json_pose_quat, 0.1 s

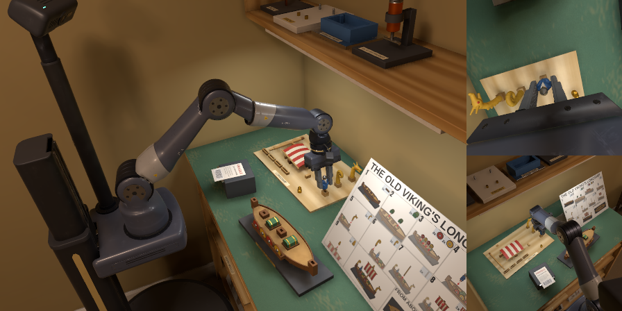R 653 -137 65, 1 -17 -98, -100 -6 0, 28. Base. Camera 97 -1007 891, 23 80 -56, 93 -35 -12
{"arm": {"position": [0.653, -0.137, 0.065], "rotation": [0.059, 0.725, -0.683, 0.064], "gripper": 0.028}, "base": [0.000, 0.000, 0.000]}

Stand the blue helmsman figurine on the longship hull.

{"arm": {"position": [0.620, -0.143, 0.083], "rotation": [0.059, 0.728, -0.680, 0.064], "gripper": 0.020}}
